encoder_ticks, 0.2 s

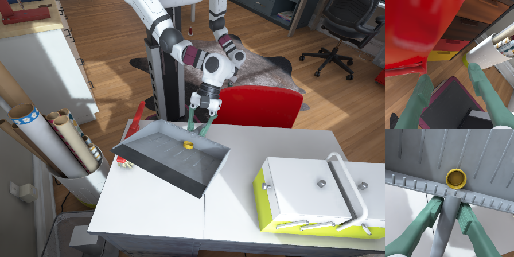R joints 47 -10 50 -35 -86 -103, 590 -196 901, 30 -47 -83, -84 -53 -1, 21. L joints -15 10 74 -109 62 -58, 290 118 726, 28 -72 -63, -44 -68 59, 56. Torso joints 800. Camera 928 -413 1382, -56 34 -76, 49 87 3
2578,1935,2616,1648,1073,877,21,1872,2164,2894,805,2753,1384,56,800

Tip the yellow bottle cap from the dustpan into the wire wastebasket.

2546,1955,2677,1586,1078,842,0,1871,2164,2895,806,2753,1384,56,800
